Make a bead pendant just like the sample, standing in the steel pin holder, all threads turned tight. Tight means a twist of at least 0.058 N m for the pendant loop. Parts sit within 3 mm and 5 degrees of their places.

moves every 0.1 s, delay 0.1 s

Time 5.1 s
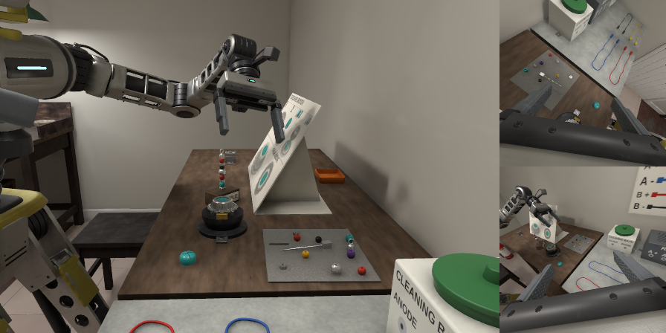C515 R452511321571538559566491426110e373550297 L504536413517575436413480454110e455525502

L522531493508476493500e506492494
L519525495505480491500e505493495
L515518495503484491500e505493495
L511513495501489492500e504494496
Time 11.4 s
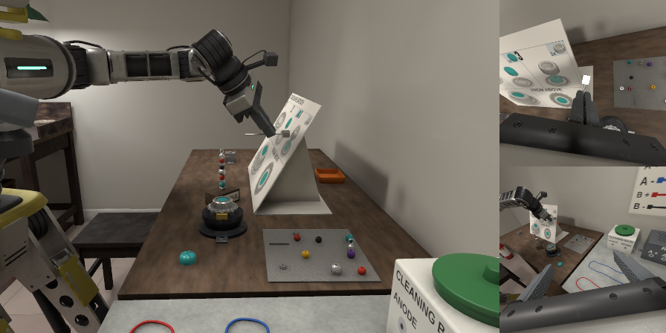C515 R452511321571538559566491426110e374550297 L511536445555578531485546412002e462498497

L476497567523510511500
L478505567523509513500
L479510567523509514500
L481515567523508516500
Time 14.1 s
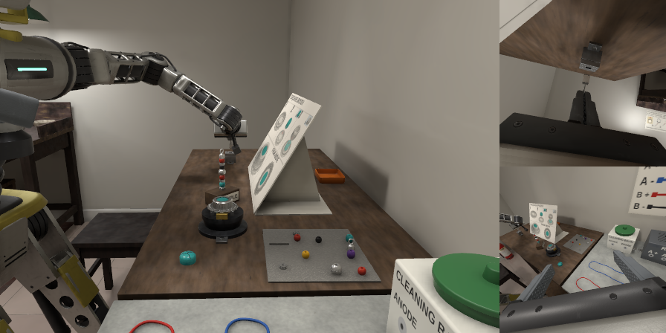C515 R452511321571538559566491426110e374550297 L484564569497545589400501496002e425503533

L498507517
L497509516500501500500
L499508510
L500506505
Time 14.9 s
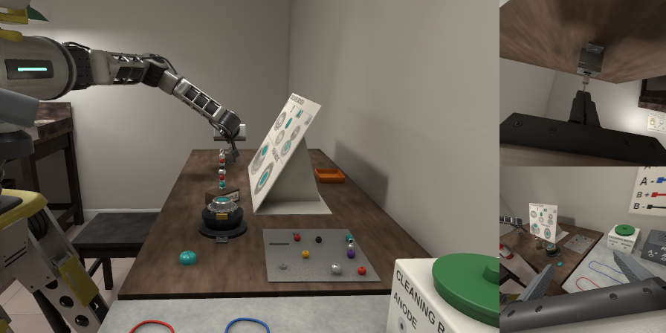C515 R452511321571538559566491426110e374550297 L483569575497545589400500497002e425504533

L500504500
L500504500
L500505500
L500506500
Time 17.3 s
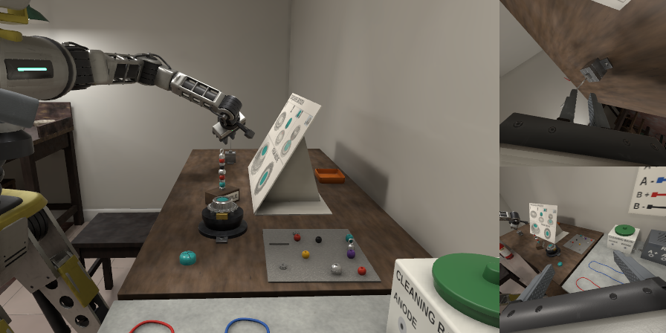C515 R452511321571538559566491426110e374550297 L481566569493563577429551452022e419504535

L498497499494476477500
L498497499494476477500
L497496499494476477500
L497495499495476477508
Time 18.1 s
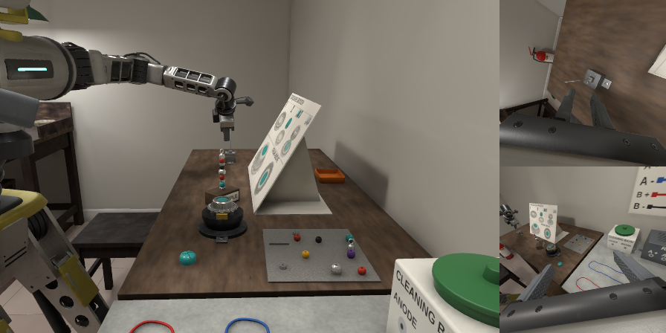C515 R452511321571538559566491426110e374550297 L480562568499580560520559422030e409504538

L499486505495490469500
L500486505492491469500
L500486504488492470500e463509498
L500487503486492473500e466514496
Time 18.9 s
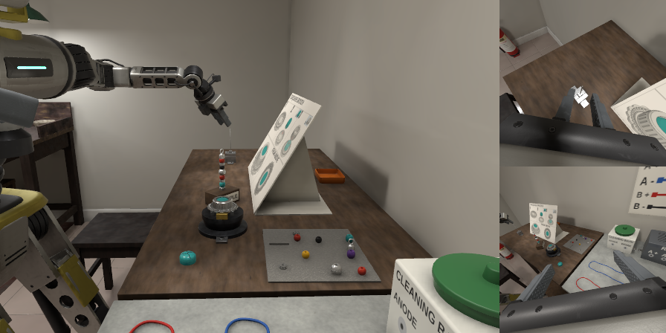C515 R452511321571538559566491426110e374550297 L479552571545577545568503427030e383509538

hold
hold
hold
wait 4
L497496486500502499495
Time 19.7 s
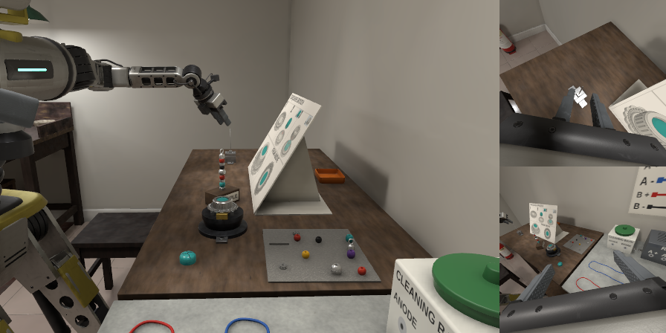C515 R452511321571538559566491426110e374550297 L479551571546577544569500428030e382510538

L494492469500504499500
L495488452500507500500e489503497
L498487441500509500500e492503498
L503487435500510499500e499500500
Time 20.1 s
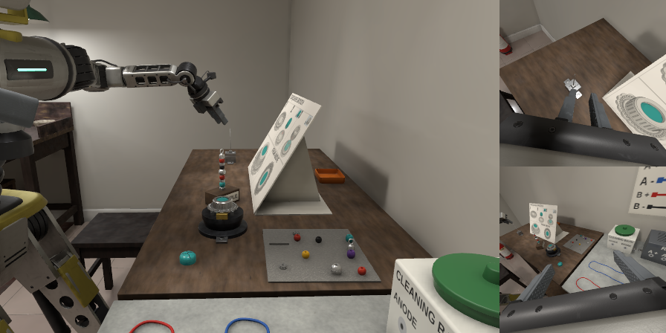C515 R452511321571538559566491426110e374550297 L477548559550576541564500424025e378510537

L507489433500510499500e511499502
L512490433500511500500e521494505
L515493433500511500500e531492506
L518494433500511499500
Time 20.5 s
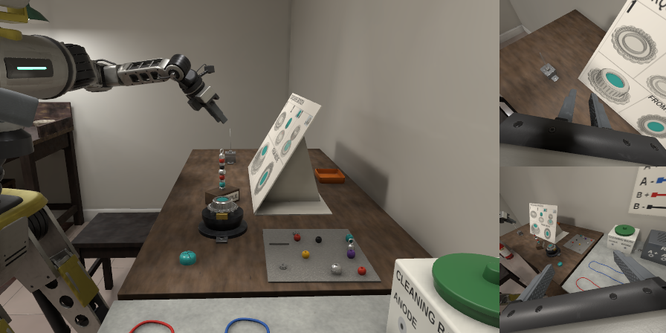C515 R452511321571538559566491426110e374550297 L480543531556575534552500415025e382510537

L520494434500511499500
L521497435500512500500
L522498436500512500500
L524499436500511499500
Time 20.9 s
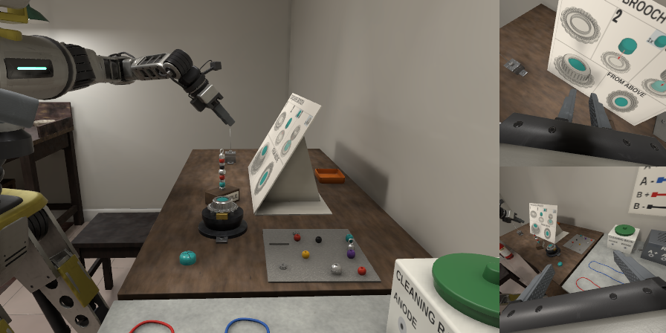C515 R452511321571538559566491426110e374550297 L488541503562575525537500407025e402504539

L526500437500511499500e562482481
L527501437500512499500e559482476
L528502438500512499500e556485470
L529506438500511499500
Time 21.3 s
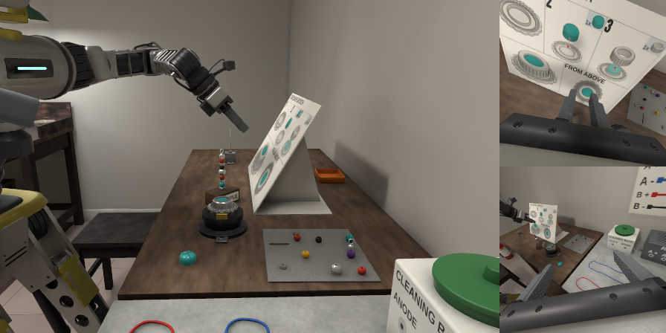C515 R452511321571538559566491426110e374550297 L499541475566574514521500402025e428496531

L531507439500511499500
L532509441499511499500
L533512443499511499500e537501459
L535515444500512499500e533504457
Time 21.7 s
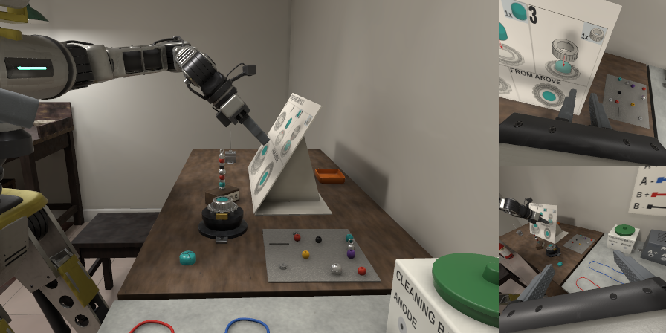C515 R452511321571538559566491426110e374550297 L512544449568573504505500400025e450494514

L537518446500512498500e529510456
L538523450500511499500e524515458
L539528455499510499500e520517458
L541535463499509499500e516521459
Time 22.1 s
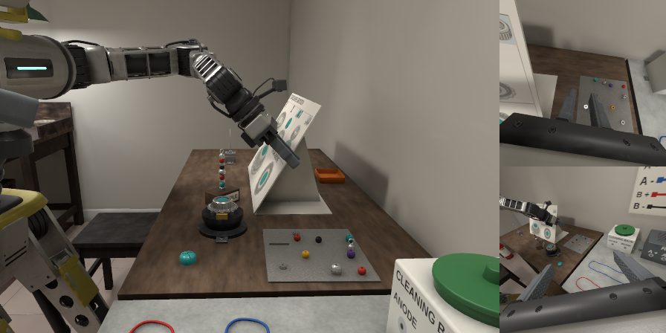C515 R452511321571538559566491426110e374550297 L527552425568573493489500401025e463498495

L541541471500507499500
L538544483500505499500
L532542493500504499500
L523532500
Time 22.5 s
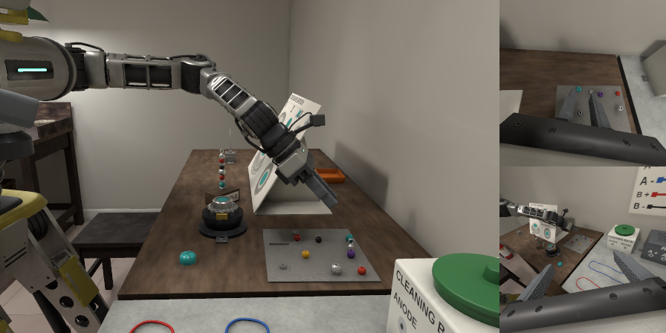C515 R452511321571538559566491426110e374550297 L544569412567572485479500402025e468508477

L514520502500501499500
L507510503
L503505502
L502502502
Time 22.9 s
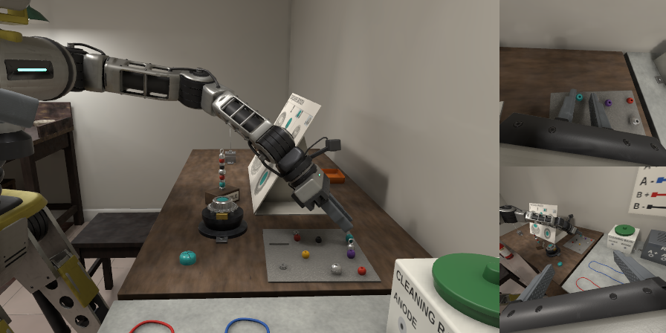C515 R452511321571538559566491426110e374550297 L551579411568572484477500403025e468515471

hold
hold
hold
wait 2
L503507500
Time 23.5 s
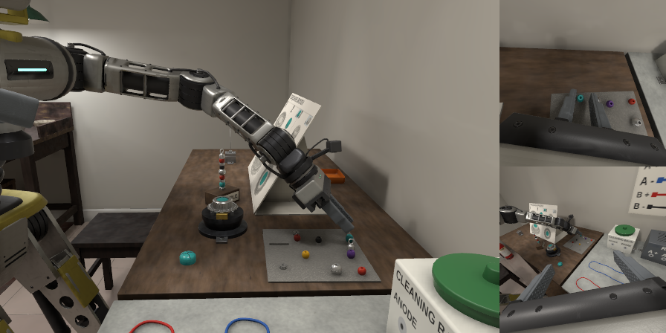C515 R452511321571538559566491426110e374550297 L551579411568572484477500403025e468515471

L506513500
L505514499500501500500
L503510499
L501507500
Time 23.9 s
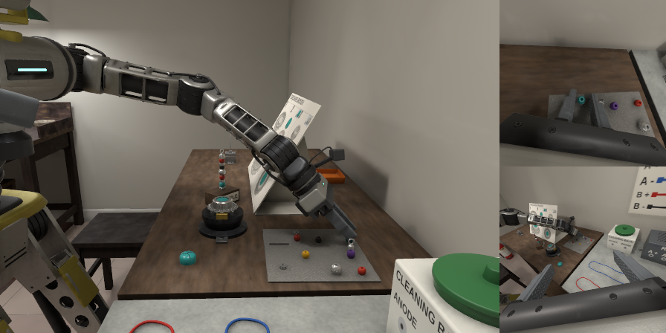C515 R452511321571538559566491426110e374550297 L553584411568572483476500403025e468518468

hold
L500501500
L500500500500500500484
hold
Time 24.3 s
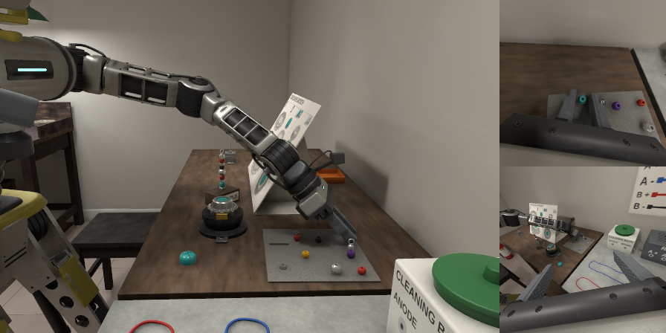C515 R452511321571538559566491426110e374550297 L553585411568572483476500403025e468519468

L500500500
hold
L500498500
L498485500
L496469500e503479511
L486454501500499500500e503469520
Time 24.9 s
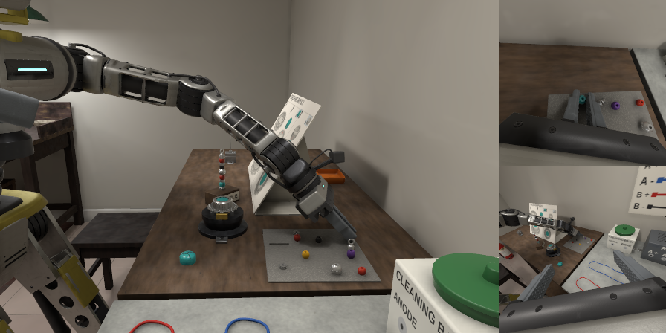C515 R452511321571538559566491426110e374550297 L553583411568572483476500403014e468518469

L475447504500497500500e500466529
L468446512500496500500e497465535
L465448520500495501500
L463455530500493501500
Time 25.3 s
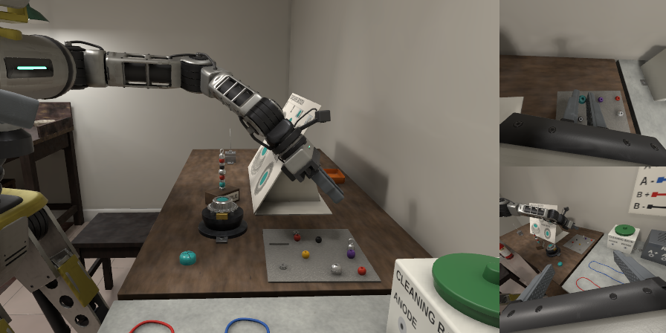C515 R452511321571538559566491426110e374550297 L543562414569571485479500402014e468504480

L462462539500491501500
L462471547500490500500
L463477552500490500500e474487545
L465483556500490501500e469489545
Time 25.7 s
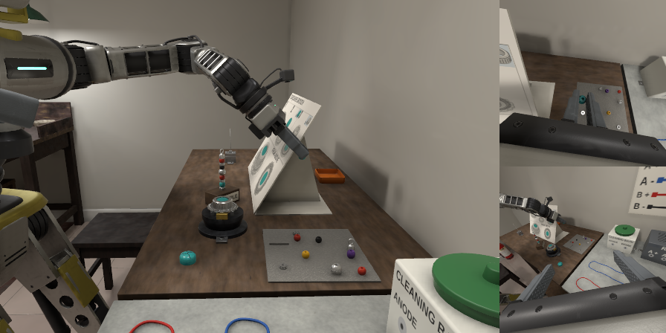C515 R452511321571538559566491426110e374550297 L527545429570571493491500400014e461494499

L466487559500489501500e465495544
L468491561500488501500e461499542
L470494562501488501500
L471498563501489501500
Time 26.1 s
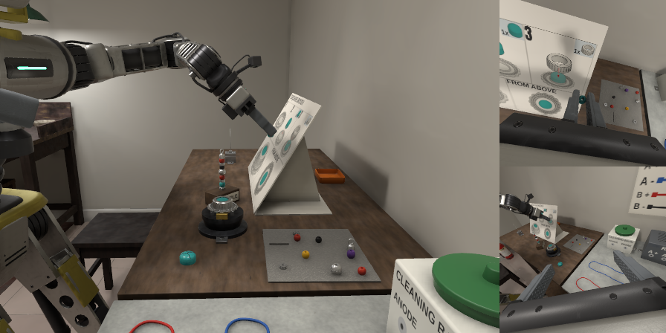C515 R452511321571538559566491426110e374550297 L513538454570571504506499400014e446492518

L472500564500489500500
L473502565500488500500
L474503565501488501500
L476505565501489501500
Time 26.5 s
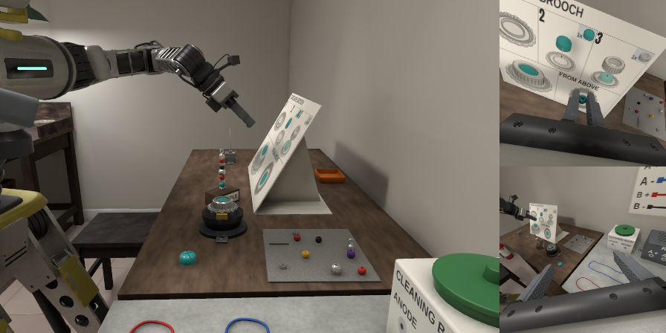C515 R452511321571538559566491426110e374550297 L501537481569571515523499403014e423497533

L478506565500489500500
L479507565500489500500
L480508566500489500500e450517500
L482509566500489500500
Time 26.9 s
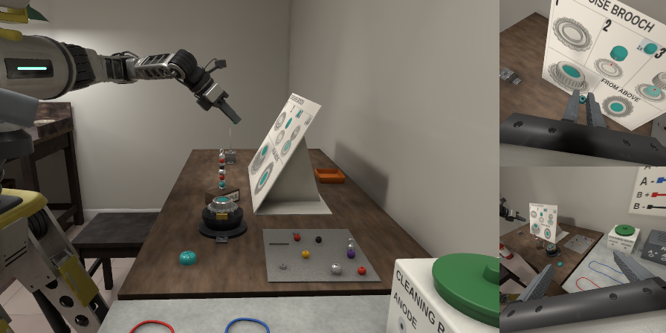C515 R452511321571538559566491426110e374550297 L491540509565572526538500408014e398505539

L484510566500489500500
L486510566501489500500
L489510567501489500500e481507496
L493511567500489500500e491505498
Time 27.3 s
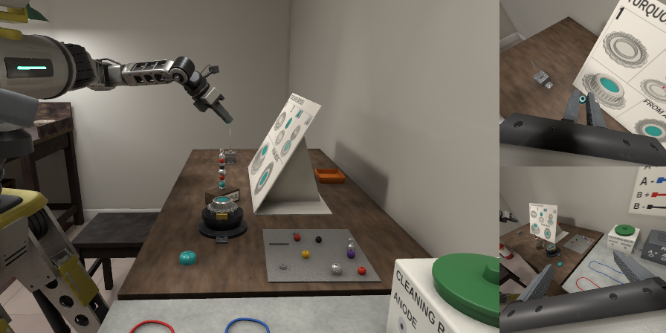C515 R452511321571538559566491426110e374550297 L484544538560572536553499415014e382509537

L497512566500490500500e500501500
L502510561501491500500e509497502
L506509553501492500500e515496503
L507509536500495500500
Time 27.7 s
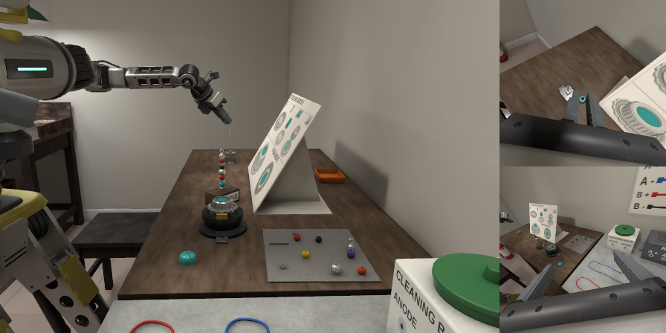C515 R452511321571538559566491426110e374550297 L482549566553572545565500424014e381510537

L505510518500497500500
L503507506
L501504501
hold
